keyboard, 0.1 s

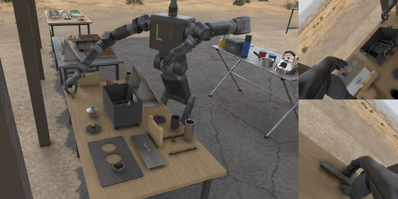R -570 868 1778, 0 100 0, -93 0 -38, 28, tips 15 25 124, 24 68 125, 6 68 125, -10 40 66, -21 39 60. L 160 438 1242, 0 100 0, 99 0 12, 96, tips 15 12 123, 21 -106 124, 4 -106 125, -13 -107 122, -28 -104 102. Base. Camera 883, 2 45 89, 100 -4 0

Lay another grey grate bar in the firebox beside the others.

R> x6 thumb 0 5 0 index 0 -3 0 middle 0 -5 0
